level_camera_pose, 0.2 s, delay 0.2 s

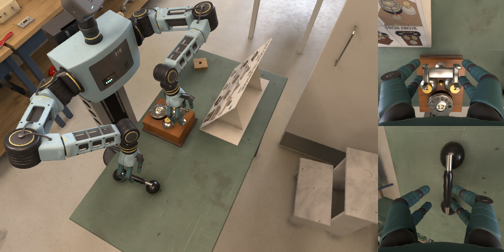R -279 995 406, -13 94 -32, 35 34 87, 40, tips 19 -28 131, 19 28 131, -19 28 131, -19 -27 131. L -76 945 650, 21 97 -12, -47 0 -88, 77, tips 19 47 131, 19 -46 131, -19 -46 131, -19 46 131. Base. Camera 1953, -4 85 53, 100 5 0
R430749352487594468535534587040t500500500i500500500m500500500r500500500 L481736413521597488453500412077t500500500i500500500m500500500r500500500 B500500500

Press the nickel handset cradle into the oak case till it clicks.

R430749351487594468535534587041i500501500 L483735411521597488453500412077
